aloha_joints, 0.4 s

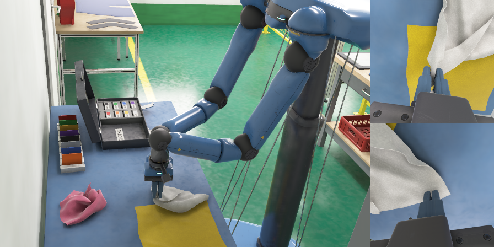R joints -34 27 60 -1 -90 -20, 496 63 24, -3 -4 -100, 81 -58 0, 2. L joints 3 18 90 0 -108 -98, 539 241 112, 0 0 -100, -100 8 0, 9. Torso joints 745. Base. Camera 792 1426 1102, -23 -83 -50, -97 23 8
[0.055, 0.307, 1.572, 0.000, -1.878, -1.707, 0.10, -0.599, 0.465, 1.053, -0.018, -1.564, -0.349, 0.02, 0.745, 0.000, 0.000, 0.000]

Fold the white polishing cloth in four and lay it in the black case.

[0.055, 0.308, 1.570, 0.000, -1.876, -1.707, 0.06, -0.600, 0.463, 1.075, -0.018, -1.587, -0.348, 0.32, 0.745, 0.000, 0.000, 0.000]
